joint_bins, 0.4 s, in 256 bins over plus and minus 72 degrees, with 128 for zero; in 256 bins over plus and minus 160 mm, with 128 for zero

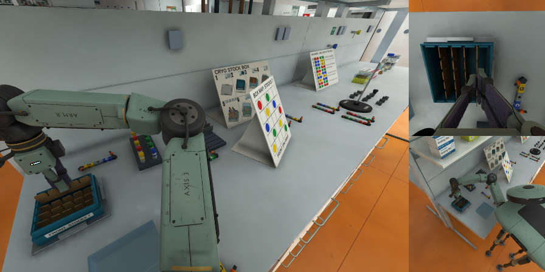R joints 23 112 -81 96 -67 97 -28, 663 240 70, 0 0 -100, 97 24 0, 1. Torso joints 605. Base. Camera 238 -32 452, 76 -30 -57, -36 -93 0

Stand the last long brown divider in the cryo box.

128 127 127 129 127 127 129 0 128 128 128 128
